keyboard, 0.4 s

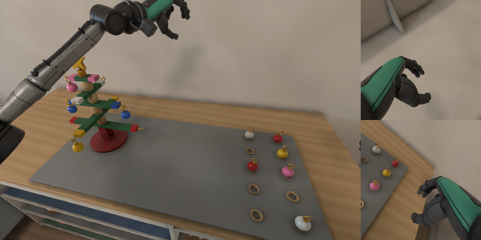R 459 338 260, 0 100 0, 25 0 97, 48, tips 15 15 124, 24 78 126, 6 78 125, -10 40 66, -22 39 59. L -6 90 579, 49 62 62, -48 78 -40, 48, tips 15 -15 125, 23 -78 126, 7 -78 126, -10 -40 66, -22 -38 59. Base. Head 14 30. Camera 523, -2 62 78, 100 4 0

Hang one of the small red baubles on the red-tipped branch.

L> d64 f75 s43 k9 e8 j5
